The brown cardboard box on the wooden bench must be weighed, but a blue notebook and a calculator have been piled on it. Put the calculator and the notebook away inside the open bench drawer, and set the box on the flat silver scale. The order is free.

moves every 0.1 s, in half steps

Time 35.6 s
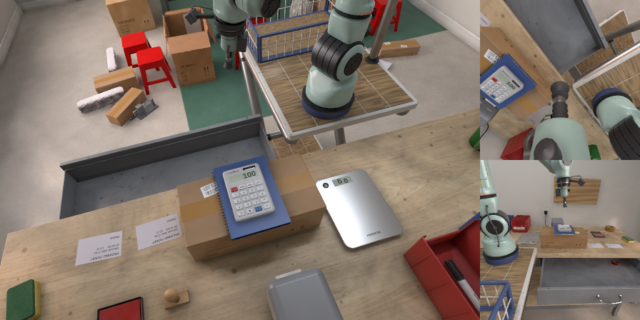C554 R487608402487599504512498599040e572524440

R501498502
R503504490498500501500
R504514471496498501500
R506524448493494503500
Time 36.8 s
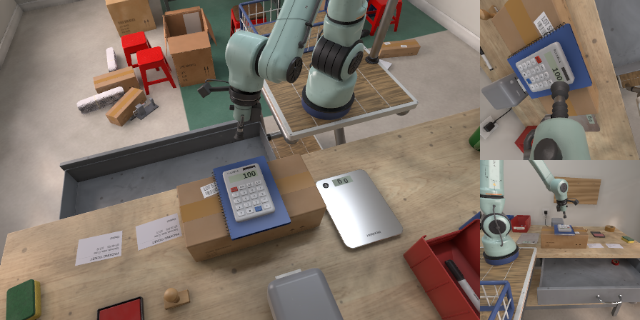C554 R492632361482593468495532595040e556525425

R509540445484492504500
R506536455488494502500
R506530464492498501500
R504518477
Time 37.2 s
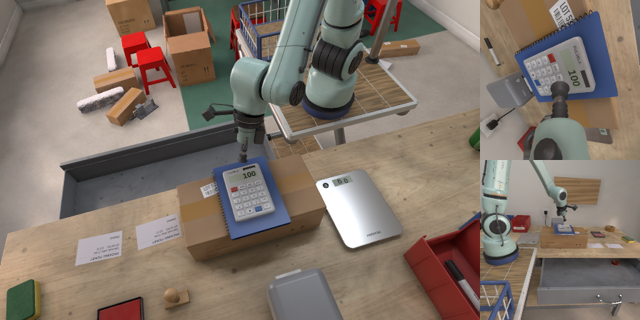C554 R493640351482590461491538592040e549527417

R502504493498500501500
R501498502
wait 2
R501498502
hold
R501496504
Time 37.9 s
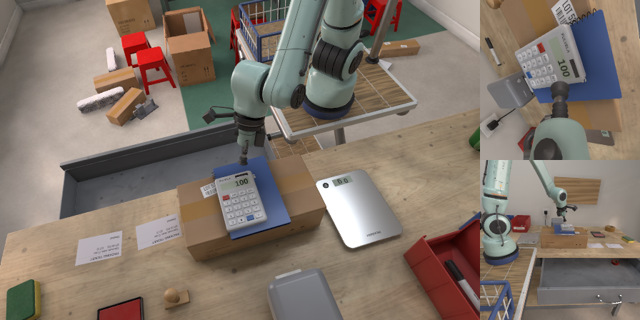C554 R493640351482590460491539592040e548528416

hold
hold
R500498500
R495506493509500496500
R489514489519500493500
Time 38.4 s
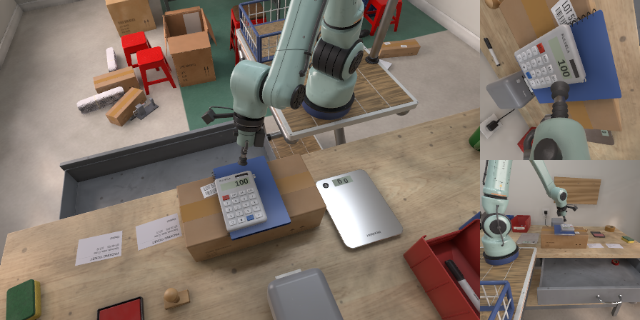C554 R493641350483591463491536593040e548528414

R488518485524500491500
R488518485528500489460
R489518487530500489500
R489518489530500489500e467522457
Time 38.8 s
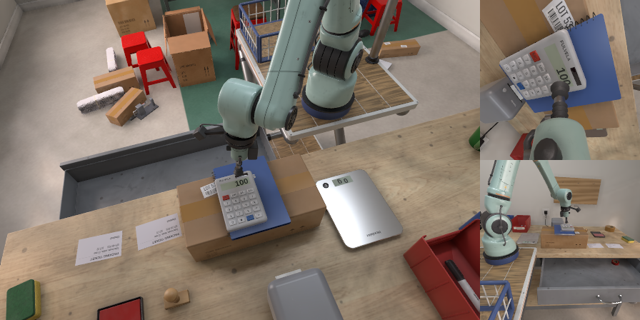C554 R490645347490597480493520598040e542532404

R489520489528500489500
R492522490524500491500
R495526493519500493500
R497528499511500496500
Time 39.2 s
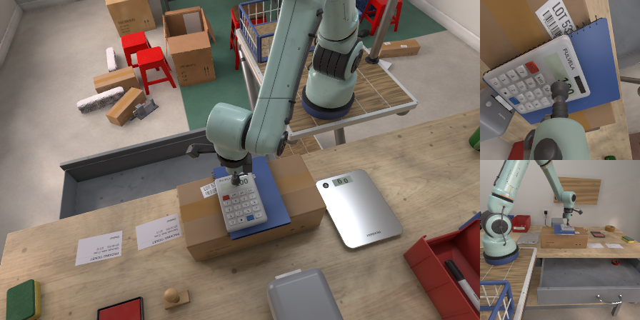C554 R488651344498600502494498600000e536537395

R498524501506500498500
R501516502
R501506504
R501500504
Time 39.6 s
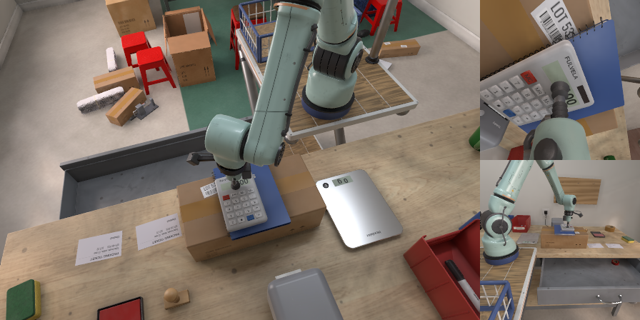C554 R487655344499600504494496600000e534540392

hold
hold
R501474504
R500452511
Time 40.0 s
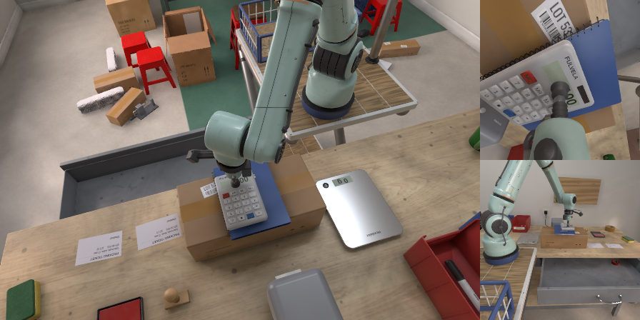C554 R488652344499600504494496600000e534539393

R493444537
R485448563
R481466586
R478488600
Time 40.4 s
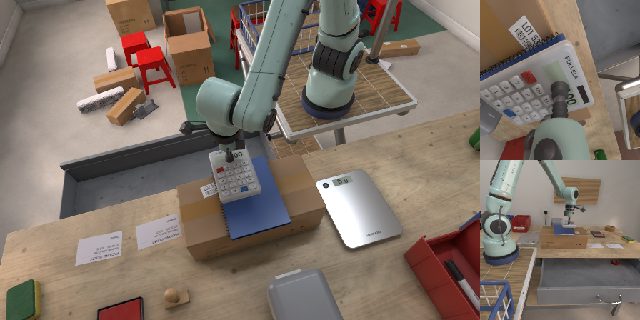C554 R484643359499600504494496600000e538533404

R476500605
R476504607
R476510605
R477518603
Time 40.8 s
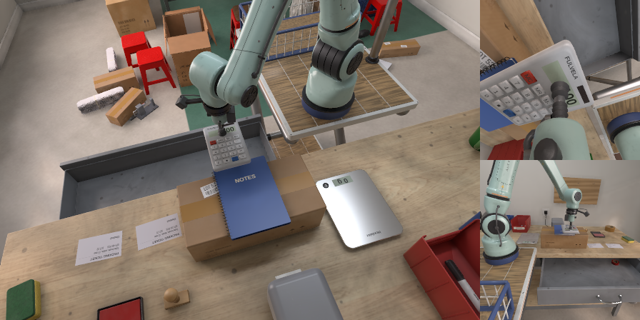C554 R478645383499600504494496600000e538530413

R478530600
R478540596
R480554589
R483566579
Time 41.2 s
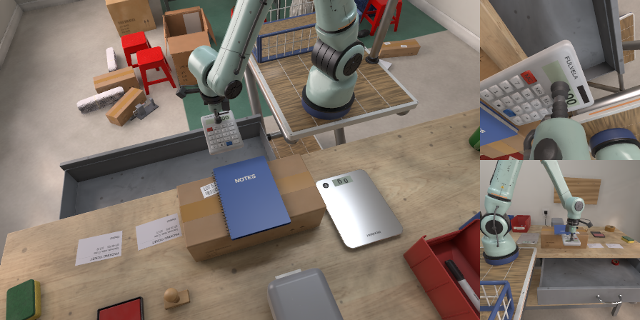C554 R474656403499600504494496600000e532532415

R487578567
R488588554
R491596540
R494600530
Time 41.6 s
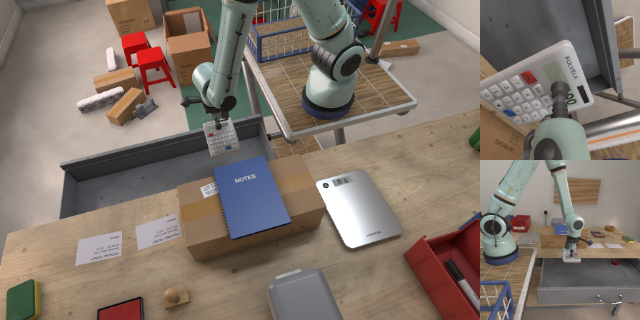C554 R471677414499600504494496600000e514541411

R496602519
R499602509
R500602504
R501600502
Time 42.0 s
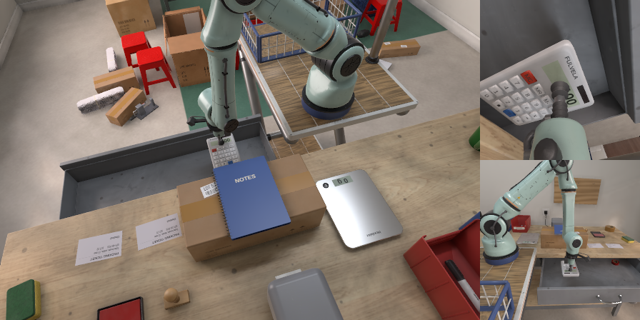C554 R470701416499600504494496600000e496558403

R503592501
R503582501
R501570502
R501558502
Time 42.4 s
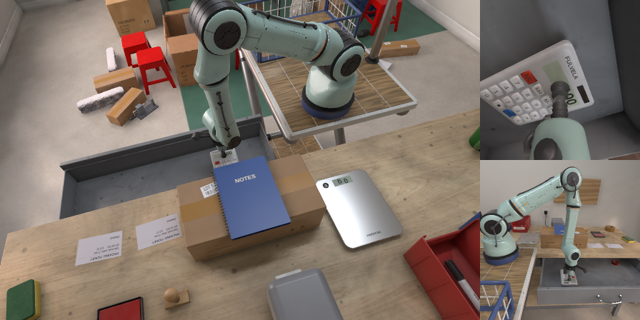C554 R471717416499600504494496600000e485576396

R501546502
R500534500
R500522500
R503514501
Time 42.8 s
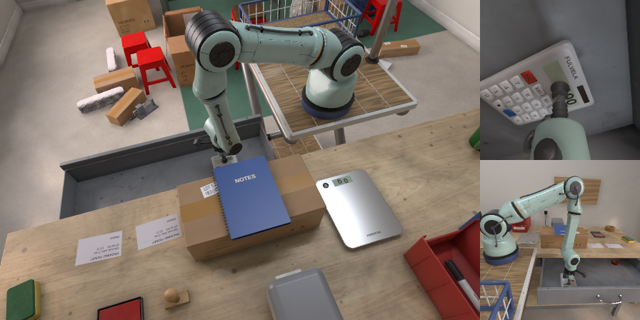C554 R471726416499600504494496600000e481585393

R503506501
hold
hold
R501502502500500500530
hold
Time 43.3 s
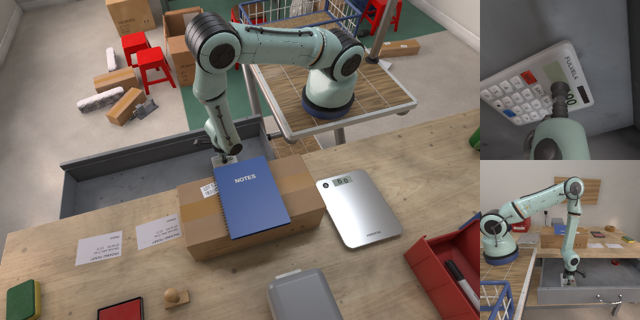C554 R471727416499600504494496600000e481586393

hold
hold
hold
hold
R503486501
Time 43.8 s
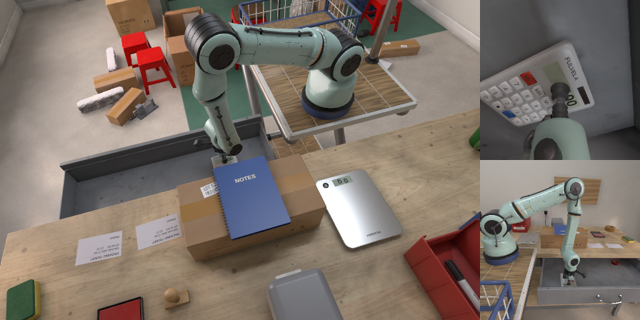C554 R470727416499600504494496600040e481586393

R503466501
R503444501
R502424499497500499500
R504410494
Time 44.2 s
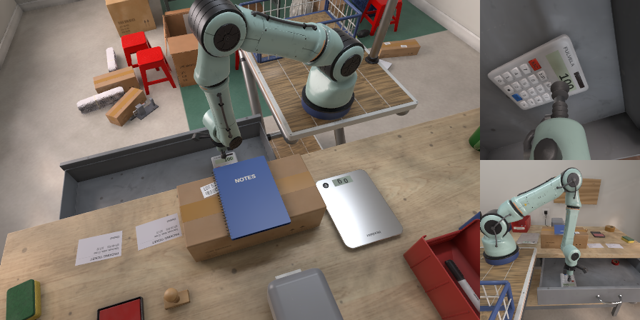C554 R471716415499600504494496600040e485574397

R506402487498500501500
R509400479
R510402475498500501500
R512404470
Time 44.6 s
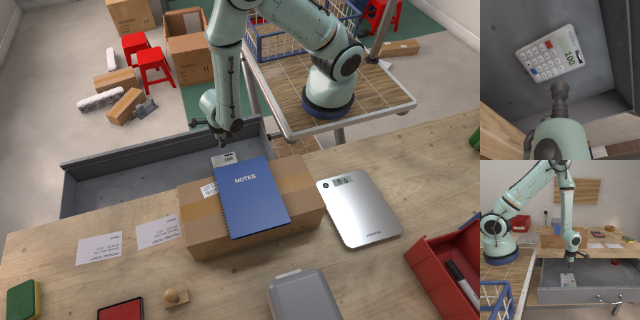C554 R472694411498600502494498600040e500554403

R516408462497500499500
R518410457496500500500
R518412452496500500500
R521414447496500501500
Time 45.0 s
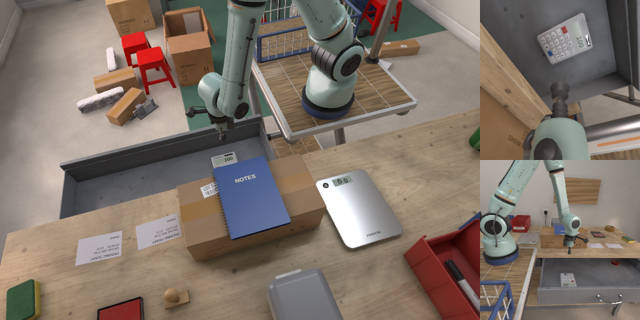C554 R476674401498600500494500600040e517540410

R523418442493500503500
R525426437489500504500
R526432433488500507500
R527438425486500508500
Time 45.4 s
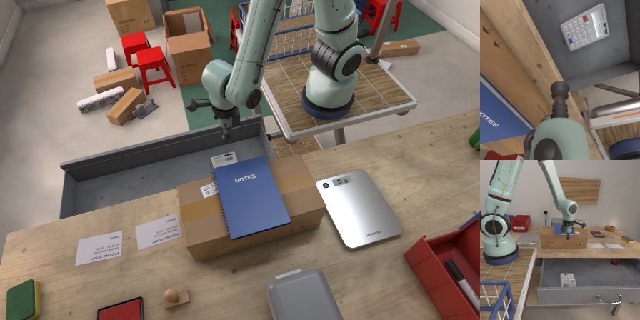C554 R481657387494600493494507600040e533531415

R531448418482500509500
R532458415478500508500
R533468413473498508500
R533478413473498508500
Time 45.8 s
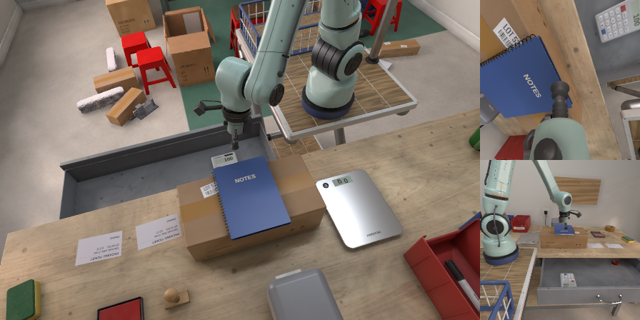C554 R488648367488596476492523597040e542528417

R533488417475500507500
R527494425478500504500
R525498435482498503500
R522500445484498502500
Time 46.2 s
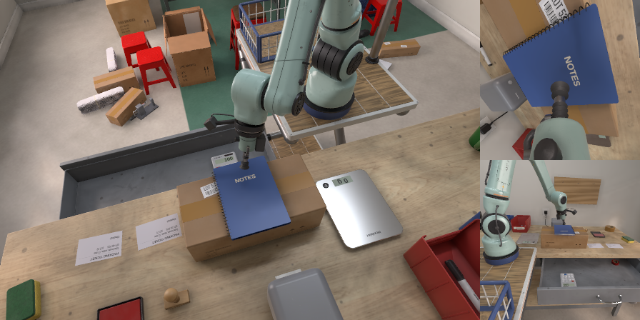C554 R494646352484591462491537593040e543529413

R519502454487500501500
R513502472492500501500
R507500489
hold
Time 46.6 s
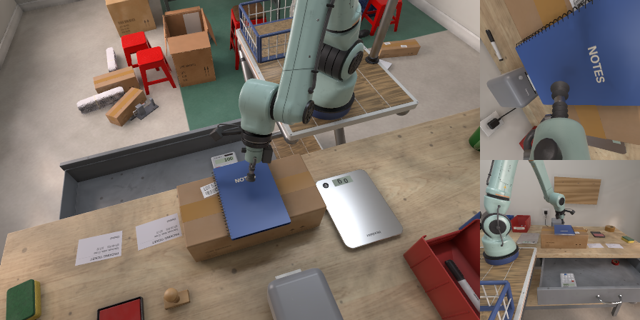C554 R497647343484588455490544589040e543530410

hold
R498504501509500496500
R497514497521500492500
R496518495526500490500
